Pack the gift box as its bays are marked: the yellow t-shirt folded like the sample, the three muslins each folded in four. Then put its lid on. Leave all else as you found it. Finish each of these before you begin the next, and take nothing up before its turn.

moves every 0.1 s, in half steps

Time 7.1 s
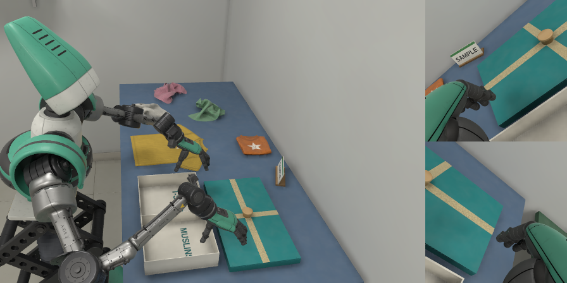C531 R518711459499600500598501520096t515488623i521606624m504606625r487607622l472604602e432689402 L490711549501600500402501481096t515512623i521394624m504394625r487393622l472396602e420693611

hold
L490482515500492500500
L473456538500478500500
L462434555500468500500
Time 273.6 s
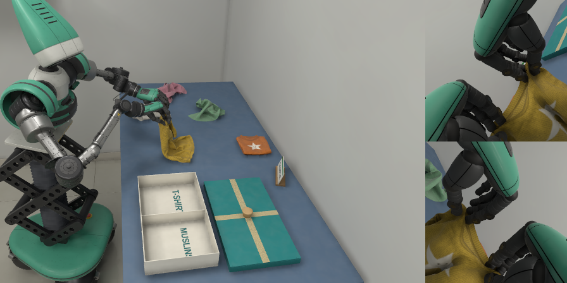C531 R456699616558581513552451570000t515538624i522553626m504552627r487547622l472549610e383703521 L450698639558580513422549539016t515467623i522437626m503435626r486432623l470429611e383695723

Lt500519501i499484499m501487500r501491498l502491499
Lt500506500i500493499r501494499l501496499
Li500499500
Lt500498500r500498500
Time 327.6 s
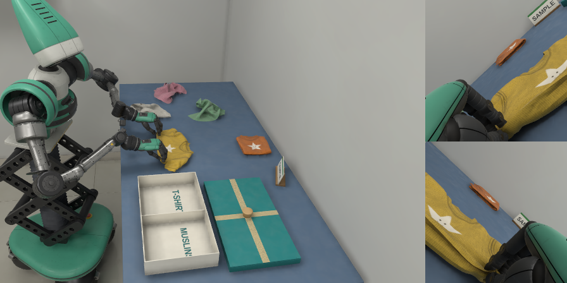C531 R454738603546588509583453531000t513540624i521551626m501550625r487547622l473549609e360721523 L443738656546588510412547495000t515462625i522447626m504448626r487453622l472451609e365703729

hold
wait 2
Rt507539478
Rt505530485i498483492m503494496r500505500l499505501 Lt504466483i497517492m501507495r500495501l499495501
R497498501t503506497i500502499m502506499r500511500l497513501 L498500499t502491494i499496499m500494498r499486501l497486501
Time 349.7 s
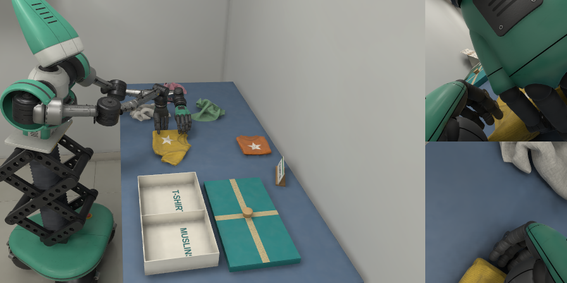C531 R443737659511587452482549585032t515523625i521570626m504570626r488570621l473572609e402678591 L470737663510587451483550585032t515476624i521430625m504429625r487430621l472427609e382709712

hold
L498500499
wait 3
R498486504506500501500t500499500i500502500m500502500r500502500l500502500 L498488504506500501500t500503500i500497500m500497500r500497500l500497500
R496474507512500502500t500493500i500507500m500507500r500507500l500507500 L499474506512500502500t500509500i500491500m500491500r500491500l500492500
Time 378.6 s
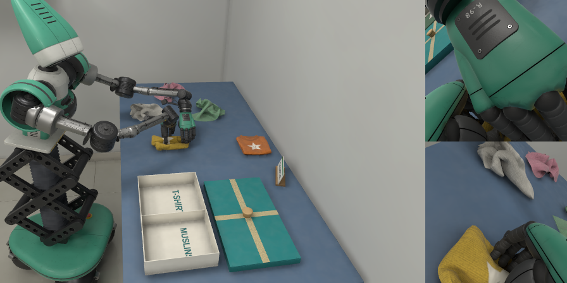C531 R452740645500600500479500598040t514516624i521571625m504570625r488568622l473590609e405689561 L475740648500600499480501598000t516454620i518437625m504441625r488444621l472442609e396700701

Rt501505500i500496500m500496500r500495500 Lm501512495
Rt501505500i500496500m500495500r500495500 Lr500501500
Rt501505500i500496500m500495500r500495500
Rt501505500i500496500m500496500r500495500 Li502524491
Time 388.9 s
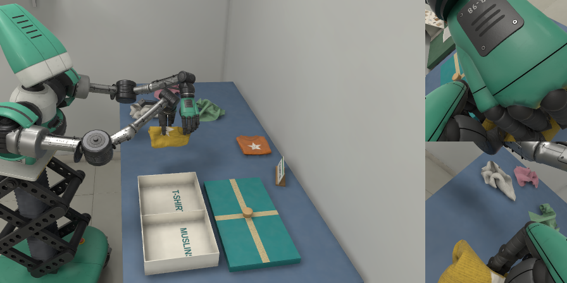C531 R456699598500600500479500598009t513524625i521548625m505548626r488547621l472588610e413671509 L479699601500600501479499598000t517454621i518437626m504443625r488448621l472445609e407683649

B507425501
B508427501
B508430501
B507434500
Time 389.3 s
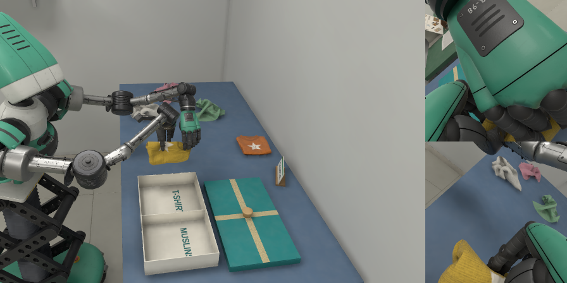C531 R459699564500600500479500598009t513524625i521548625m505548626r488547621l472588610e416671480 L482698567500600501479499598000t517454621i518437626m504443625r488448621l472445609e410683620

B506439500
B505445501
B505452501
B504461501
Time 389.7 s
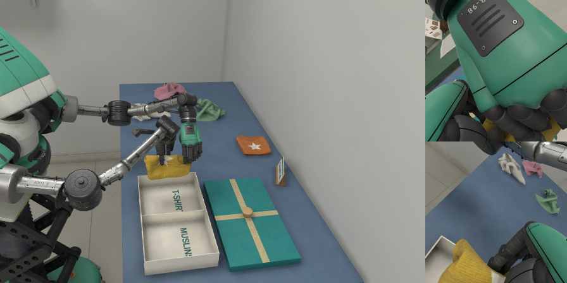C531 R460699541500600500479500598009t513524625i521548625m505548626r488547621l472588610e418671457 L484698544500600501479499598000t517454621i518437626m504443625r488448621l472445609e411683597

B503470500
B502479500
B501488500
hold
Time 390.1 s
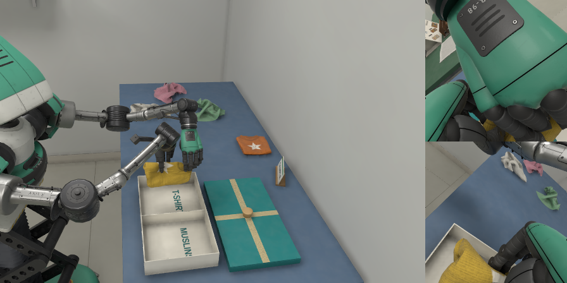C531 R461699532500600500479500598009t513524625i521548625m505548626r488546621l472588610e419671447 L485699535500600501479499598000t517454621i518437626m504443625r488448621l472445609e412683587

hold
hold
hold
hold
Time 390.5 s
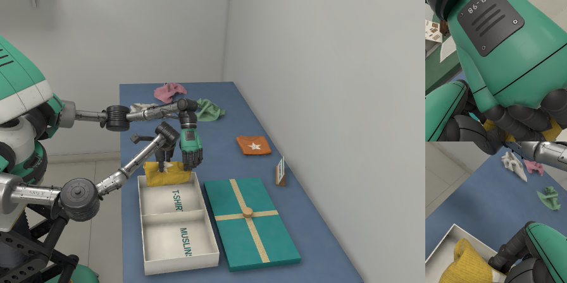C531 R461699533500600500479500598009t513524625i521548625m505548626r488547621l472588610e418671447 L485699536500600501479499598000t517454621i518437626m504443625r488448621l472445609e412683587

hold
hold
hold
hold
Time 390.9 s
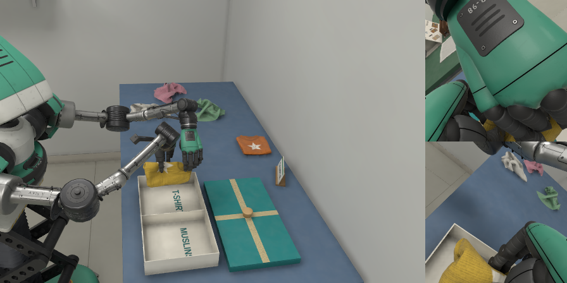C531 R461699532500600500479500598009t513524625i521548625m505548626r488547621l472588610e419671447 L485699536500600501479499598000t517454621i518437626m504443625r488448621l472445609e412683587

hold
hold
hold
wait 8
R498518499 L498518499
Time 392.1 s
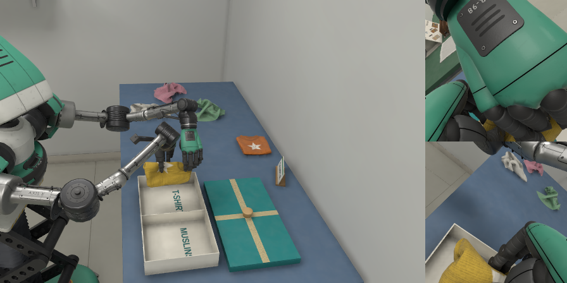C531 R461699532500600500479500598009t513524625i521548625m505548626r488546621l472588610e419671447 L485699535500600501479499598000t517454621i518437626m504443625r488448621l472445609e412683587

R499538497 L496538498
R498552495 L496552498
R500550496 L499552497
R497550496500498500500 L499550497
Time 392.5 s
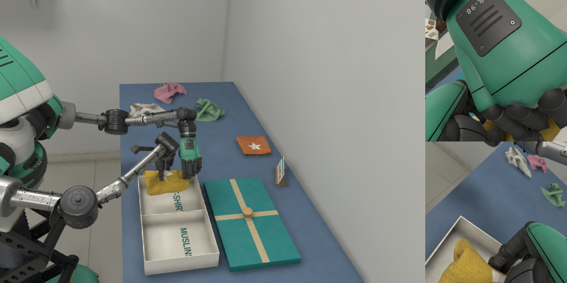C531 R461709532500600500479500598009t513524625i521548625m505548626r488546621l472588610e418676446 L484709535500600501479499598000t517454621i518437626m504443625r488448621l472445609e410688588

R497550496 L496550498498498499500
R497550496 L496550498
R497550496 L498550499
R497550496 L499550497
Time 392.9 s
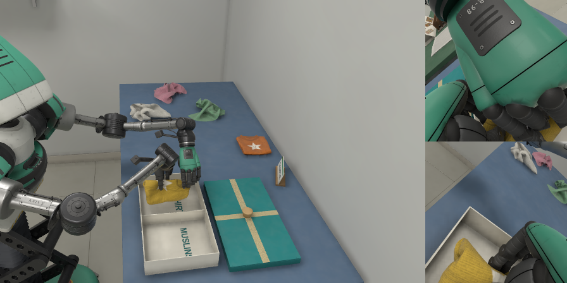C531 R461719531500600500478500598009t513524625i521548625m505548626r488546621l472588610e417681445 L484719535500600500478500598000t517454621i518437626m504443625r488448621l472445609e408693589

R498548499e496516495 L496548498
R497538505 L497538505
R496528512 L495528513
R496520516 L495522518
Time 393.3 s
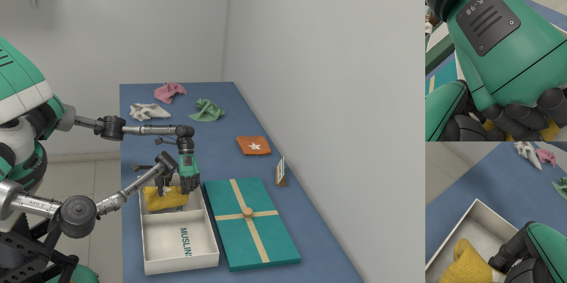C531 R460727532499600500478500598009t513524625i521548625m505548626r488546621l472588610e416684445 L483727536500600500478500598000t517454621i518437626m504443625r488448621l472445609e406696589

R496520516 L495520518
R495520518 L496520516
R495520518 L496520516
R496520516 L495520518
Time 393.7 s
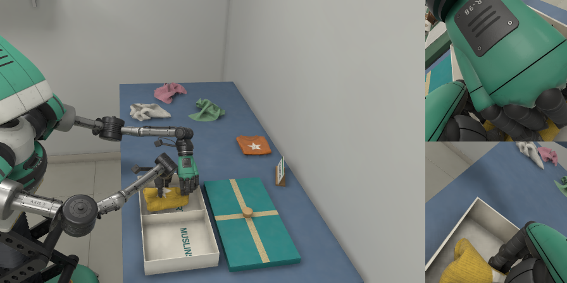C531 R460731536500600500478500598009t513524625i521548625m505548626r488546621l472588610e416686448 L483731539500600500478500598000t517454621i518437626m504443625r488448621l472445609e404698591

R496520516 L496520516
R498518508 L498518508
R500514500 L500516500
R501514494 L501514494
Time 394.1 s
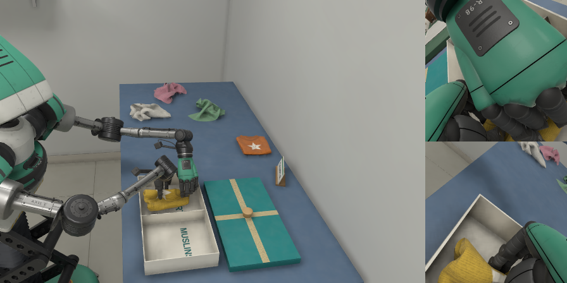C531 R459735537500600500478500598009t513524625i522548625m505548626r488546621l472588610e415688450 L482735541500600500478500598000t517454621i518437626m504443625r488448621l472445609e403700592

R501514494 L501514494
R501514494 L500514496
R500512496 L500512496
hold
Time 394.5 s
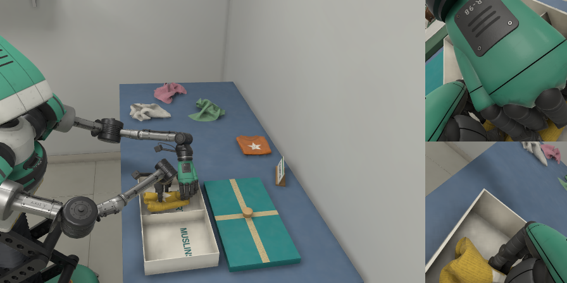C531 R459737536500600500478500598009t513524625i521548625m505548626r488546621l472588610e415689450 L483737540500600500478500598000t517454621i518437626m504443625r488448621l472445609e403700591

hold
hold
hold
R501502498
L500502500
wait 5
Rt507547479
Rt505535487i498490495m500498497r499505501l500502499 Lt502484492i502515494m500503497r499492502l498493502
Rt502506499i500517503m499523502r498523503l500503499 Lt499515503i503493500m500485500r499479502l498479503
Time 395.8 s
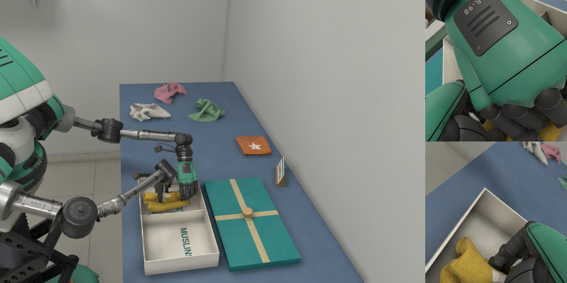C531 R459738536500600500478500598009t513524625i521548625m505548626r488546621l472588610e415689449 L483737540500600500478500598000t517454621i518437626m504443625r488448621l472445609e403701591

Rt502482500i500535502m499538500r499539502l501503499 Lt498539504i502475500m500472500r500468501l500472501
Rt502474500i500536500m500534500r498538500l501505498 Lt498545503i501472499m500474500r500469499l502472497
R499500502t501471499i499527497m500520498r501529496 Lt499535501i500474499m500481500l502483496
Rt501480497i500515497m500510498r501511497l500503499 Lt500514499i500484497m500490499r500491498l501490497
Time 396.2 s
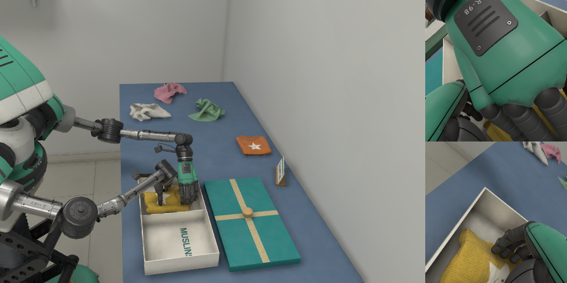C531 R460738536500600500478500598067t515505625i521586627m504587626r486589623l473590609e415689449 L483738540500600500478500598068t515495625i521410625m504414626r487411622l472412609e403701591

Rt500487497i500505499m500504499 Lt500503500i500490498m500495500
Rt500493498 L500500500t500499500i500496499
R500500500t500499500i500498500r500498501l499500500 Li500504501
R500502500t500512503i500495500m500498500r500493501l500494501 L500502500i500507502
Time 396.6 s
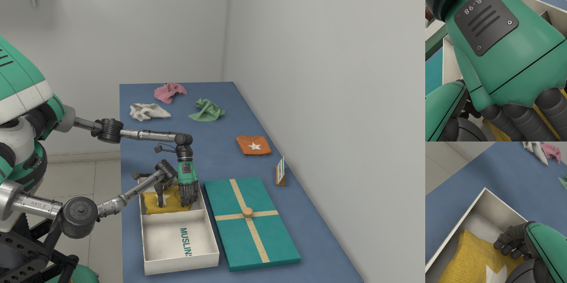C531 R460738536500600500478500598082t515493622i521591625m504590625r487592621l472593608e415689450 L483738540500600500478500598077t515497624i521402624m504409625r487409621l472408608e403701591

Rt500521503i500491500m500495500 L500502500i500507502
R498504499t500526501i500490500m500494499 L500504500i500504501
Rt500516500m500495500r500496500l500498500 Li500503500
R500504500t500507499i500495500m500495500r500493500l500495500
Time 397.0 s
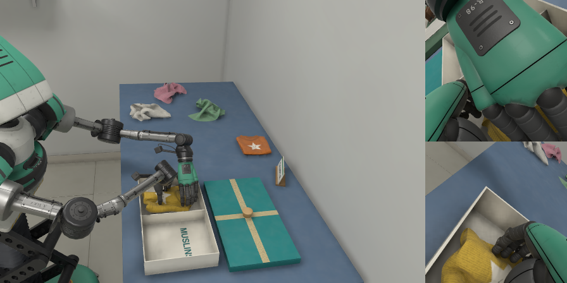C531 R459738536500600500478500598054t515515625i521582625m504585625r487586622l473587609e415690449 L483738540500600500478500598074t515497624i521408626m504409625r487409621l472408608e403701591

Rt500503499i500494500m500492500r500489500l500490500 L499502502
Rt500501500r500490500l500491500
R500502500m500494500r500493500l500493500 L500502500
Ri500498500m500496500r500495499l500495500 L500502500
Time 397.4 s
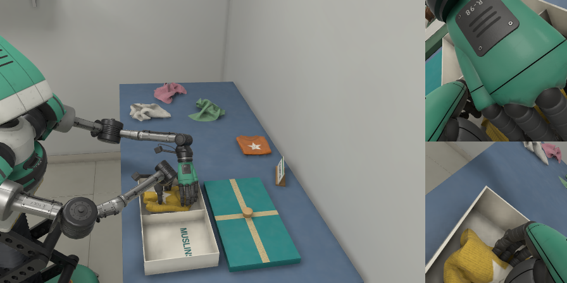C531 R459739536500600500478500598043t515518624i521576625m504577625r487574622l472576609e415690450 L483738540500600500478500598074t515497624i521409625m504409625r487409621l472408608e403701591

Ri500498500r500495499l500496500
R500502500m500497500l500496500 Li501502500
Ri500498500r500496500 L500504500
Rm500498500l500498500
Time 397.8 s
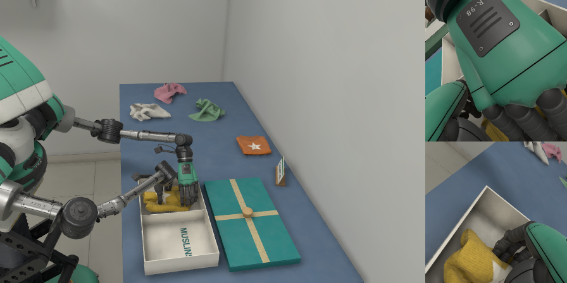C531 R459739536500600500478500598041t515518625i521574625m504574625r487570621l472571609e414690450 L483739540500600500478501598073t515497624i521409625m504409625r487409621l472408608e403701591

R500502500m500498500l500498500
Ri500499500r500498500 Li500502501
Ri500498500
R500502500m500499500r500498500l500499500
Rt500502500m500499500
R500504500m500499500
Rm500499500r500498500l500499500 Li499502500
R500502500
Rm500499500
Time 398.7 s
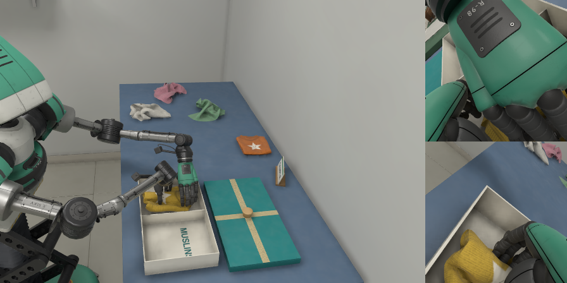C531 R459739536500600500478500598038t515518625i521571625m504571625r487566622l472568609e414690450 L483739540500600499478501598073t515497624i521410626m504409625r487409621l472408608e402701591

hold
Ri501499500m500499500
hold
hold
Rt500503499i500499500l500499500
Rm500499500 Li500501500
hold
Li501501500
hold
hold
Rt500501500r500499500 Li500502500
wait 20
Li499502501
hold
hold
hold
Li500501500
hold
hold
Rm500501500l500501500
Rt500495501i500507501m500507501r500508501l500508501
Rt500486501i500517501m500517501r500521501l499518501
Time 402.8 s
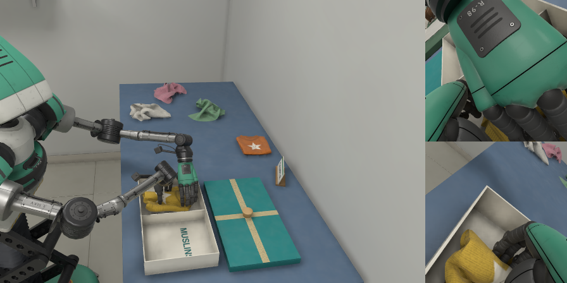C531 R459739536500600500478500598037t515519624i521571625m504571625r487566622l472568609e414690450 L483739540500600499478501598073t515497624i521409626m504409625r487409621l472408608e402701591

Rt500481500i500522500m500520500r500526500l500525498
Rt500482499i500519499m500519499r501520499l501517498
Rt500486499i500509499
Rt500491499m500504500r500504499l501504498 Li501501499
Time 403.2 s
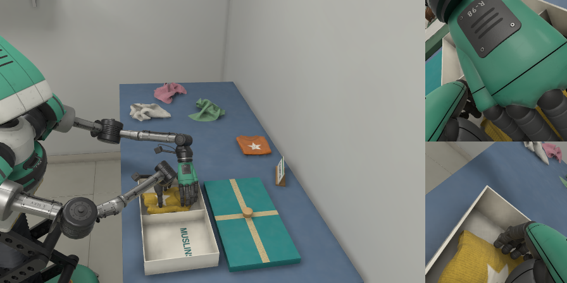C531 R459739536500600500478500598077t515502624i521594626m504593625r488592622l472592608e414690450 L483739540500600499478501598073t515497624i521409626m504409625r487409621l472408608e402701591

Rt501494499i500499500
Rt501501500r500498500l500501500
R501502498t501511501i500496500m500497500r500496500l500497501
Rt501519502i500493501m500496500r500496500
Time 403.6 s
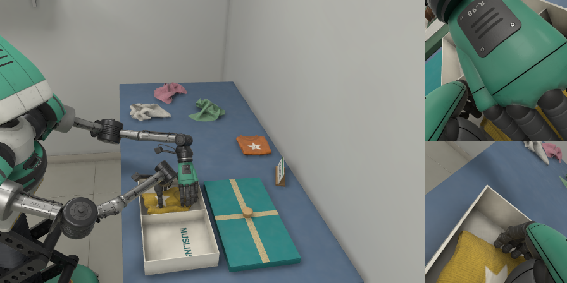C531 R459739536500600500478500598080t515498624i521593626m504594625r488592622l472594607e414690450 L483739540500600499478501598073t515497624i521409625m504409625r487409621l472408608e402701591

R500502500t500518501i500493501m500495500r500497500l500497501 Li500502501
Rt500510500i500496500r500496500l500498501
Rt500502500i500499500l500497501
Rt500499499i500500499m500498499r500495500l500496501
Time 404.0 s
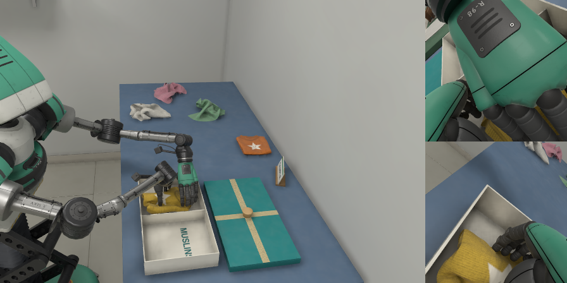C531 R459739536500600500478500598063t515511625i521587626m504590625r488587622l472589609e414690450 L483739540500600499478501598073t515497624i521409625m504409625r487409621l472408608e403701590

Rm500498500r500496500l500496500
Rt500499499
Ri500499500m500497500r500496500l500497500 Li499502500
Ri500498500l500497500
R500502500r500497500
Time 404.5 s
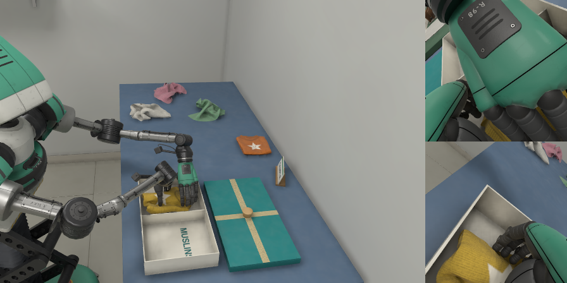C531 R459739536500600500478500598062t515509624i521586625m504586625r488582622l472583609e414690450 L483739540500600499478501598073t515497624i521409625m504409625r487409621l472408608e402701591

Rt500501500m500498500r500498500l500498500
Rr500498500
Rl500499500
Ri500499500m500499500 Li500502501
Rr500499500l500499500
Rm500499500
Rr500499500
Rl500499500
Rt500501500i500499500m500499500r500499500
Li501501500
hold
Rr500499500 Li500501499
R500502500
Rt500496501i500505501m500505501r500506500l500506500
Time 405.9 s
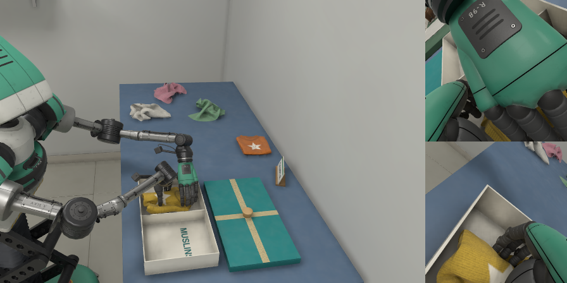C531 R459740536500600500478500598059t515510624i521584625m504584625r488579622l472581609e414690450 L483739540500600499478501598073t515497624i521409625m504409625r487409621l472408608e402701591

Rt500488501i500512501m500512501r500516500l500512498
Rt500484500i500515500m500515500r500520500l500518495
Rt500485499m500511499
Rt501489498m500506499r500508499 Li500502501
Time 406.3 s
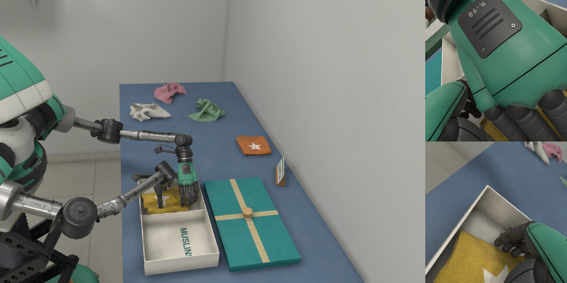C531 R459740536500600500478500598087t514496625i521599626m504598626r488598622l472598605e414690450 L483739540500600499478501598073t515497624i521409625m504409625r487409621l472408608e402701591

Rt501492499
Rl500501500
hold
hold
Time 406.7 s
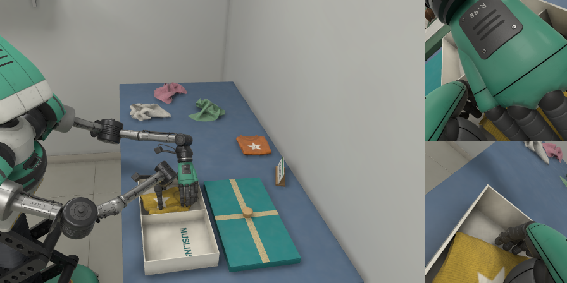C531 R459740536500600500478500598095t515490624i521600626m504600625r488601621l472601604e414690450 L483739540500600499478501598073t515497624i521409626m504409625r487409621l472408608e402701591

Rt501500500
R500502500t501501500
Rt501502500
hold
Rt500502501
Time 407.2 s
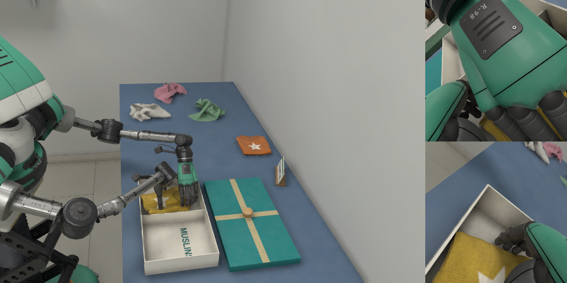C531 R459740536500600500478500598094t515491623i521600626m504600625r488601621l472600605e414690450 L483739540500600499478501598073t515497624i521409626m504409625r487409621l472408608e402701591

Rt500503501
hold
Rt501503501
Rt501503501
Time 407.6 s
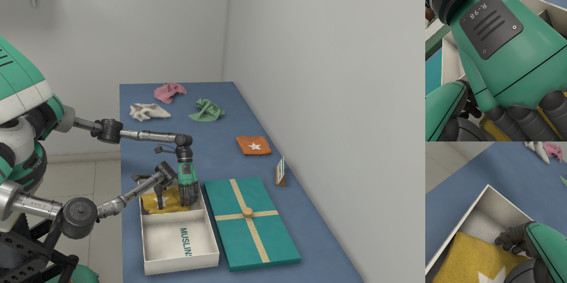C531 R459740536500600500478500598093t515492624i521600626m504600625r488601621l472600605e414690450 L483739540500600499478501598073t515497624i521409626m504409625r487409621l472408608e402701591

Rt501504501
hold
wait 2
R500490500 L499492502i500502500
R500480500 L499480502
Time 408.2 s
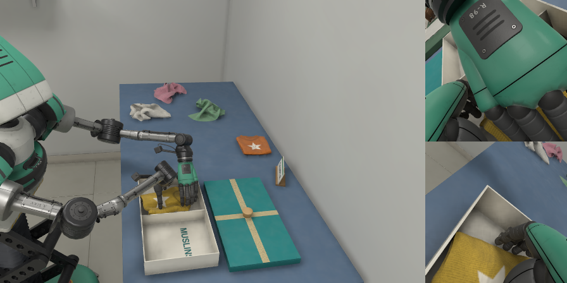C531 R459739536500600500478500598091t515494625i521600626m504600625r488601621l472600605e414690450 L483738540500600499478501598073t515497624i521410626m504409625r487409621l472408608e402701591

R500472500 L500472500
R500470500t499500500 L498468499i500499500
R500468500t499499499 L498468499
R500468500 L500466500
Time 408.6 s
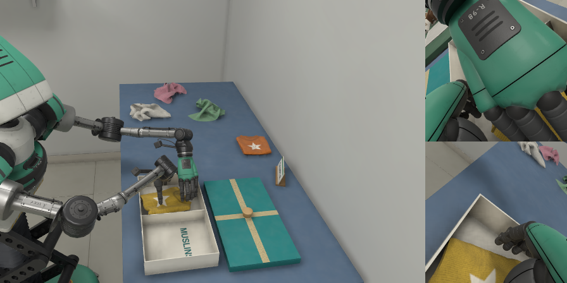C531 R459733536500600500478500598090t515495624i521600626m504600625r488601621l472600605e415688449 L482732540500600500478500598073t515497624i521410626m504409625r487409621l472408608e403699591

R500458496t500499500 L499458502
R501446494t500499500 L499446506
R500438491 L498438508
R499438493 L498438508
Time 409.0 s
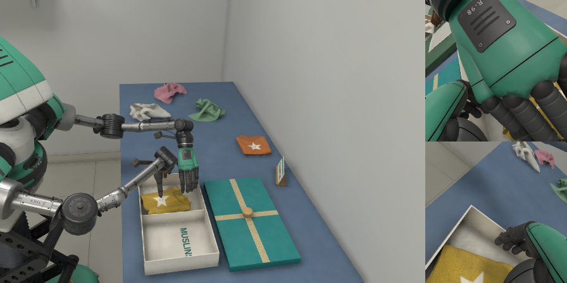C531 R460724535500600500478500598091t515494624i521600626m504600625r488601621l472600605e416684448 L482723541500600500478500598073t515497624i521410626m504409625r487409621l472408608e405696592

R502436492 L499436506
R502440488e507468490 L499440511500498500500
R504448466500512500500 L497450530500488500500
R509458441500524500500 L497462553500478500500
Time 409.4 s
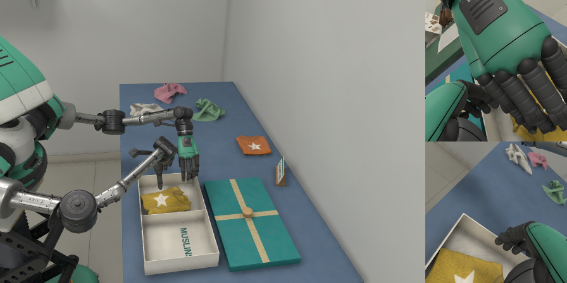C531 R461711530500600500483500599091t515494624i521600626m504600625r488601621l472600605e417679444 L482710545501600500473500596073t515497624i521410626m504409625r487409621l472408608e406692594

R512464427500530500500 L495466565502472501500
R514464423500530500500 L495466565501472503500
R511464424500530500500 L495466565499472502500
R511466424500530500500 L495468565500470500500
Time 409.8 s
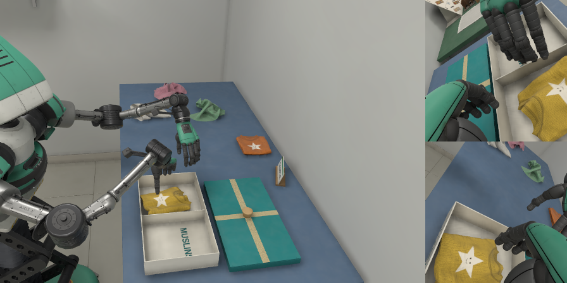C531 R463704515500600500504500600091t515494624i521600626m504600625r488601621l472600605e415678429 L481703559500600500454500589073t515497624i521410626m504409625r487409621l472408608e401690602

R513466425500530500500e480484435 L494468567502470501500e472484540
R513464425500530500500e478480439 L495468565502472501500
R511464424500530500500e476482442 L495466565500472500500
R510468430500528500500e477486449 L495470561500474500500
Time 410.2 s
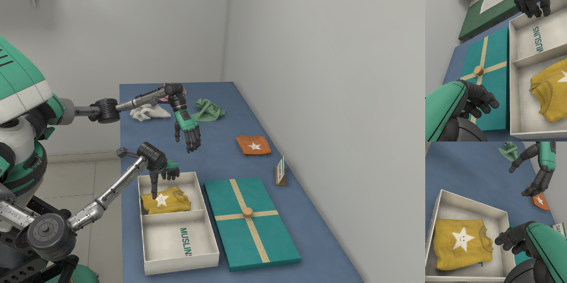C531 R465698501501600500523500597091t515494624i521600626m504600625r488601621l472600605e410674416 L480697570500600500439500579073t515497624i521410626m504409625r487409621l472408608e396687609

R507478454499518502500 L496480541502482501500
hold
hold
R501502503500500500500
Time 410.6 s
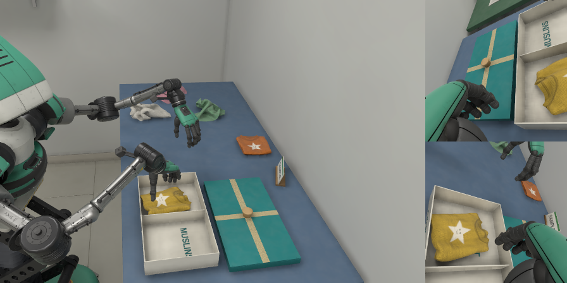C531 R466695496500600500531500595091t515494624i521600626m504600625r488601621l472600605e409673412 L480695575499600501433499574073t515497624i521410626m504409625r487409621l472408608e394686611

R500500500
hold
L498510483500504500500t500495500i500504500m500505500r500505500l500504501
L494530452498512499500
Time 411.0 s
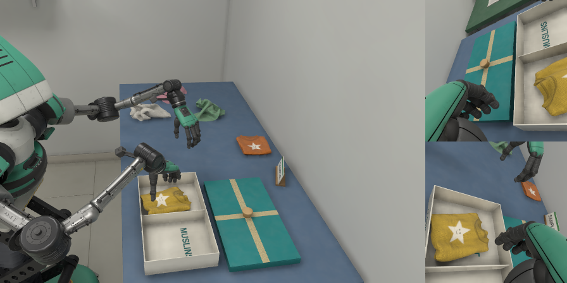C531 R466695496500600500531500595091t515494624i521600626m504600625r488601621l472600605e409673412 L480695574499600501434499575072t515497624i521410626m504410626r487410621l472409608e395686611

L491548427498516499500t500495500i500504500m500505500
L491552418498518499500t500490500i500504500l500501500
L490550417500518500500t500499500i500501500
L490550417500520500500
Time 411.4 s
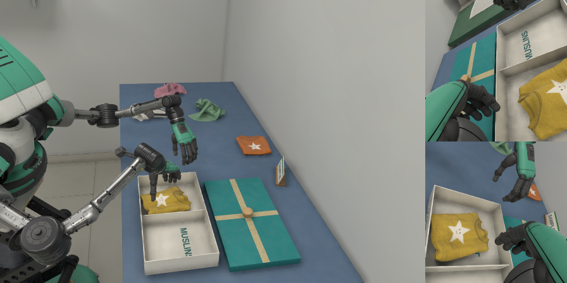C531 R466695495500600500531500595091t515494624i521600626m504600625r488601621l472600605e409673412 L478707557500600500445500583059t515489625i521415626m504414626r487413621l472412609e396692607

L490550417498520499500
L491552418498520499500
L493548433498514499500
L495540454
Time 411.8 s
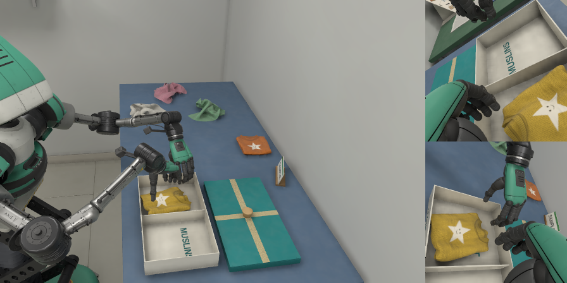C531 R466695495500600500531500595091t515494624i521600626m504600625r488601621l472600605e409673412 L476717542500600499455500589062t515492624i521415626m504414626r487413621l472412609e398697601

L496536473500502500500
L500536479
L501536480
L500538479
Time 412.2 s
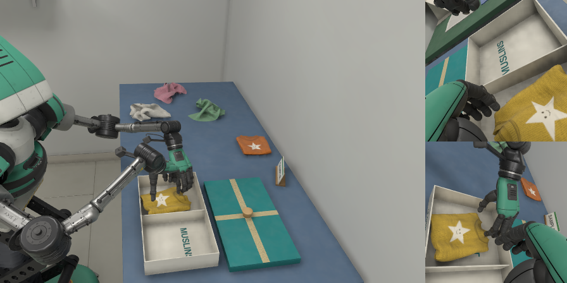C531 R466695496500600500531500595091t515494624i521600626m504600625r488601621l472600605e409673412 L476724538500600500455500589062t515492624i521415626m504414626r487413621l472412609e398700598

L500536484
L498532490
L499528497
L499528502
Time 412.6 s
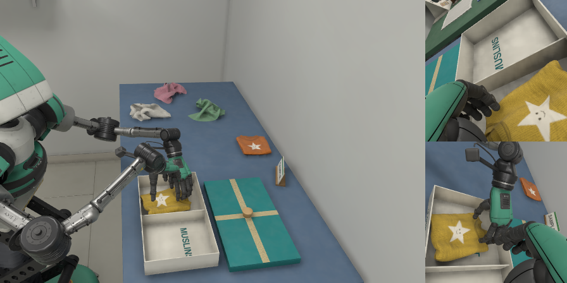C531 R466695496500600500531500595091t515494624i521600626m504600625r488601621l472600605e409673412 L476731536500600500455500589062t515492624i521415626m504414626r487413621l472412609e397703597

L499528502
L500528500
L500524500
hold
